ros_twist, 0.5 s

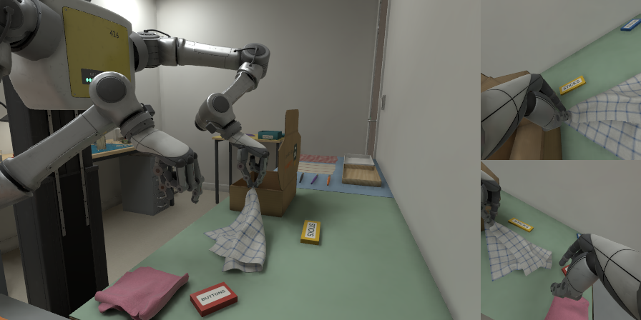R 470 -158 162, 1 18 -98, 100 0 1, 26, tips 14 21 134, 16 80 136, 7 47 80, -11 44 71. L 543 95 128, 0 0 -100, -97 -24 0, 0, tips 17 -43 133, 18 -58 134, 7 -49 67, -11 -46 60. Base. Camera 782 -637 344, -35 92 -19, 93 36 0

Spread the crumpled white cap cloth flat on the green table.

right_twist: {linear: {x: -0.029, y: 0.105, z: -0.071}, angular: {x: -0.01, y: 0.00, z: -0.01}}
right_gripper: {position: 0.026}
right_thumb: {thumb_x: 0.000, thumb_y: 0.000, thumb_z: 0.000}
right_index: {index_x: 0.000, index_y: 0.000, index_z: 0.000}
right_middle: {middle_x: 0.000, middle_y: 0.000, middle_z: 0.000}
right_ring: {ring_x: 0.000, ring_y: 0.000, ring_z: 0.000}
left_twist: {linear: {x: -0.022, y: 0.089, z: -0.064}, angular: {x: -0.01, y: -0.01, z: -0.13}}
left_gripper: {position: 0.000}
left_thumb: {thumb_x: 0.000, thumb_y: 0.000, thumb_z: 0.000}
left_index: {index_x: 0.000, index_y: 0.000, index_z: 0.000}
left_middle: {middle_x: 0.000, middle_y: 0.000, middle_z: 0.000}
left_ring: {ring_x: 0.000, ring_y: 0.000, ring_z: 0.000}
cmd_vel: {linear: {x: 0.000, y: 0.000}, angular: {z: 0.000}}
